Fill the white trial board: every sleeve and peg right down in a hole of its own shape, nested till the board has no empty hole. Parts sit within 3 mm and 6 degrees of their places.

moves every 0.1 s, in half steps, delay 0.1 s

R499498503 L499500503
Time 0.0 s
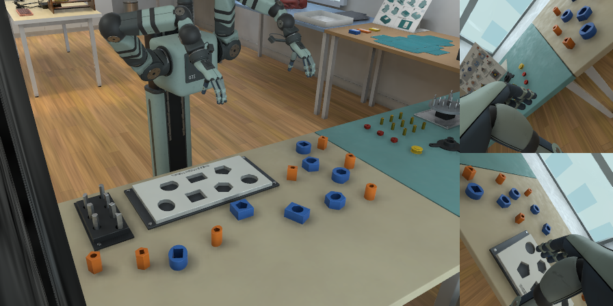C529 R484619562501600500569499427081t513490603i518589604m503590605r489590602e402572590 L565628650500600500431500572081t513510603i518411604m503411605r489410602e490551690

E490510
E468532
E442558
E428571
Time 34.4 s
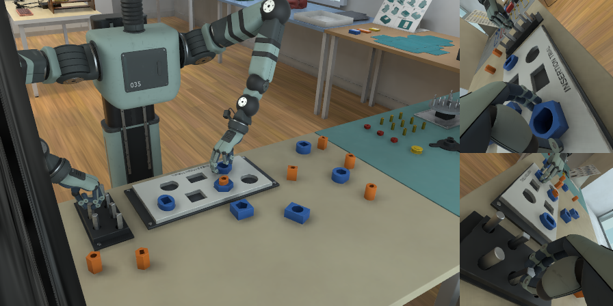C529 R408656462501600499597499526007t513529604i520549605m505548605r492534554e333579488 L492663525500600501566499576058t513496604i520424606m505425605r492465549e530556575

Rt500504499r500500498 L501474503500498500500i500501500m501500500r500501505
R499492502r500500498 L505460502500496500500t500499500i500503500m500503500
R499480502 L526452501500488500500i500503500m500502500
R500464504r500501499 L553456500500482500500r500500502
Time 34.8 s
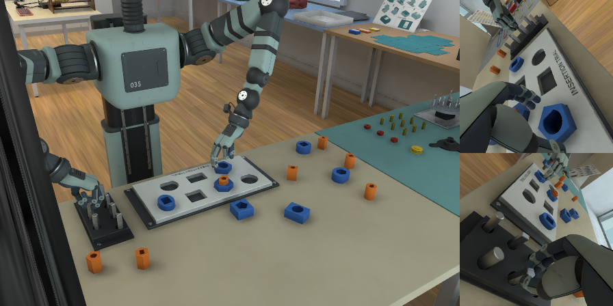C529 R408655462501600499597499526007t513529604i519549605m505548605r492534551e333578488 L493657525500600501564499577061t513497605i520423605m505424605r492466554e529552577

R509444509499498502500e498488504 L580468497498476499500r500500501
R525426513 L600482497498472499500
R551432523500496500500 L607494496500470500500
R576450536500494500500 L609498496500472500500
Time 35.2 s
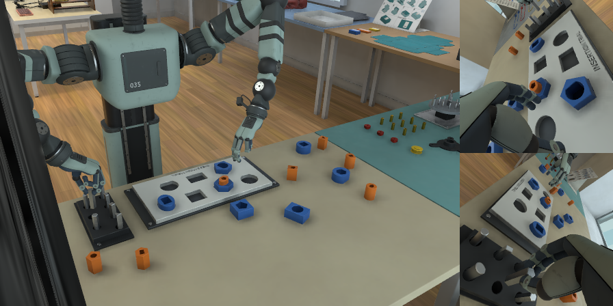C529 R411643464501600499596500527007t513529604i519549605m505548605r492535551e332576489 L510651524500600500549499587060t513497604i520424605m505424605r492466555e530548588

R590474543500494500500 L607500496500472500500
R598488546500494500500 L605500495498472499500
R597496548500494500500 L598500496498472499500e516522514
R595498547t500505498i500497499r500500499e583486467 L588500496500476500500e514522508
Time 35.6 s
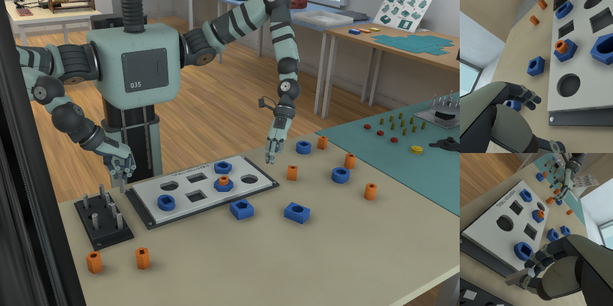C529 R431638472500600499595500532007t513529604i519549605m505548605r492535551e344569484 L533651522500600500530500595060t513497604i520424605m505424605r492466555e532551593

R597498548501496498500t500506498m500497499 L569498498500482500500
R596500545501494498500r500500498 L547498499501486498500
R596498545501494498500 L522498499
R597498548501494498500
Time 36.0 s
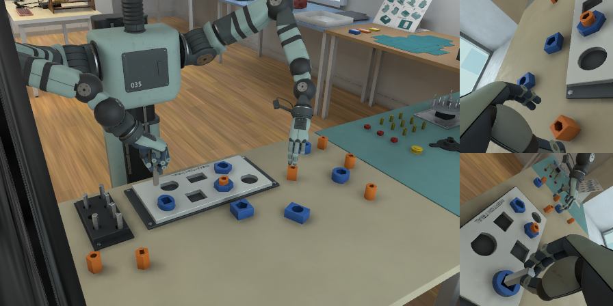C529 R452638481500600500594500535007t513529604i520549605m505548605r492535549e362565478 L546651521500600500518500598060t513497604i520424605m505424605r492466555e535555594

R595500547 L499498502
R596500545498496499500e597502500
R596500545498494499500e600508506
R594500544499494497500
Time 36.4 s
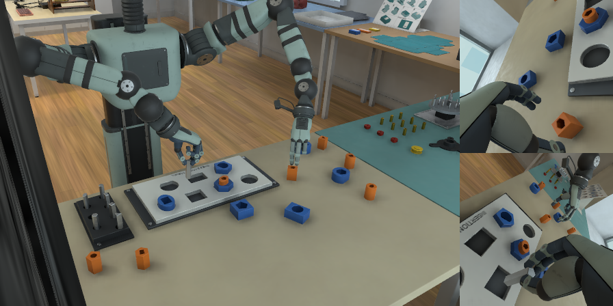C529 R473638491500600500592500538007t513529604i520549605m505548605r492535549e383564477 L547651521500600500517500598060t513497604i520424605m505424605r492466555e535555594

R589504542501496498500
R576508536501496498500
R554516526
R529522518498498499500 L496498500
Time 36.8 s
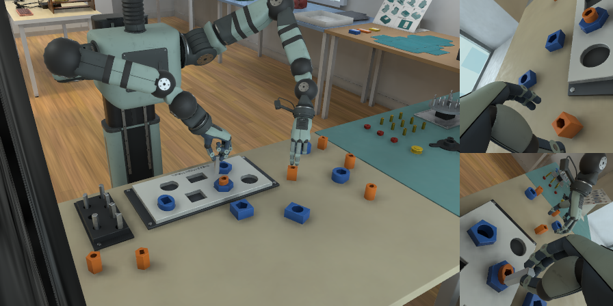C529 R491640499501600500591499542007t513529604i520549605m505548605r492535549e402566480 L547651521500600500517500598060t513497604i520424605m505424605r492466555e535555594

R510514507
R501504503
R497500501501500498500
hold
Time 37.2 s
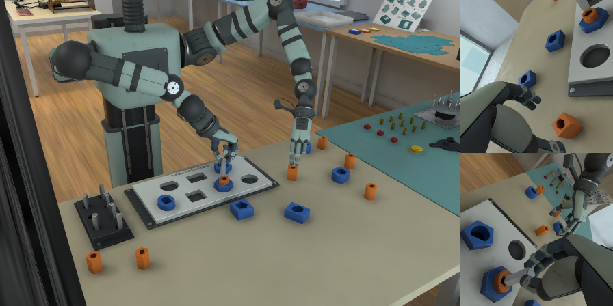C529 R494642500501600499591499542007t513529604i520549605m505548605r492535549e407567481 L546651521500600500517500598060t513497604i520424605m505424605r492466555e535555594

hold
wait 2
R496498500 L496498500
R494498499 L494496499
hold
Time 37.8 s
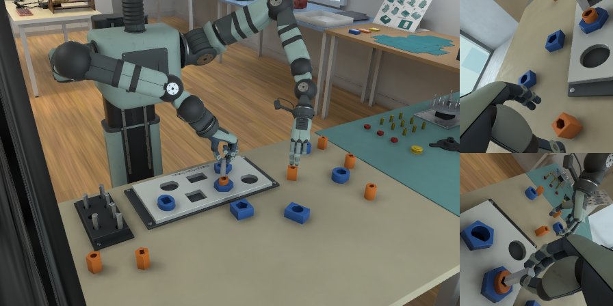C529 R494642500501600500591499542007t513529604i520549605m505548605r492535549e407568481 L546651521500600500517500598060t513497604i520424605m505424605r492466555e535555594

hold
hold
Rt500505499i499497499r499499501
hold
hold
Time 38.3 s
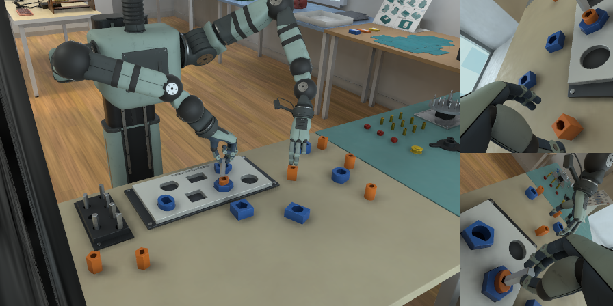C529 R494642500501600500591499542007t513529604i520549605m505548605r492535549e407568481 L546651521500600500517500598060t513497604i520424605m505424605r492466555e534554594

Rr500499501
hold
hold
Rr500499501
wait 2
R497504501501498498500 L497516501498500499500t500495500i500503500m500503500
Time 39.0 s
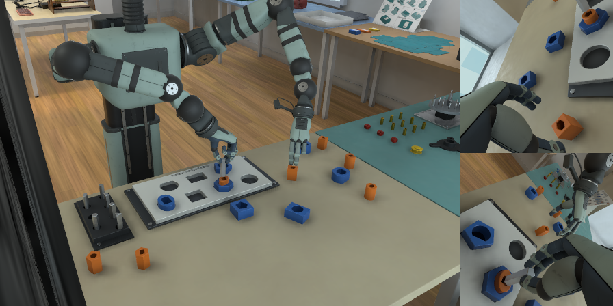C529 R494642500501600500591499542007t512529604i520549605m505548605r491532551e407568481 L546651521500600500517500598060t513497604i520424605m505424605r492466555e534554594

R497508501502498496500 L496532500t500492500i500507500m500507500
R498510499502498496500 L497540501t500494500i500510500m500510500
R498506499 L497538501t500495500i500505500m500505500
R497506501 L497530503t500495500i500505500m500505500
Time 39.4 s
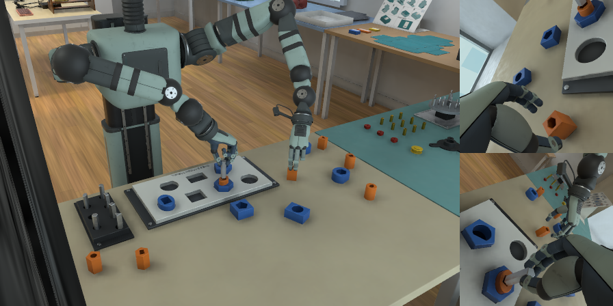C529 R494644500503600501590497543007t512529604i520549605m505548605r491532551e407569481 L546658521500600500518500598045t513491604i520433605m505432605r492466555e536558592

R497506501 L497520503
R497506503 L497510501t500498500i500502500m500502500
R497506501 Lt500494499i500504499m500504499r500500498
Lt500501500i500501500m500501500r500500501
